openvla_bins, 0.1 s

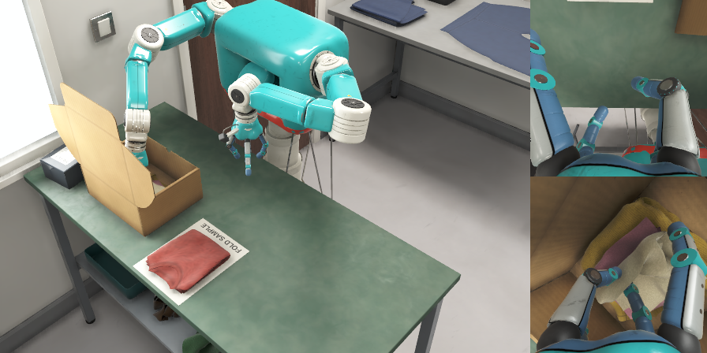R -403 31 1814, -16 90 41, 66 -21 72, 0, tips 0 -4 122, 75 0 122, 0 8 124, -75 0 122. L -48 -62 1699, 2 77 64, -100 4 -1, 45, tips 0 29 123, 96 0 109, 0 -29 123, -94 0 111. Base. Camera 1257, -3 -76 -64

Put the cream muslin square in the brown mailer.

128 128 128 128 128 128 0 128 124 133 130 128 127 128 131 134 127 128 127 128 128 128 128 128 128 91 128 128 128 128 128 128 128 128 128 128 128 128 128 128 128
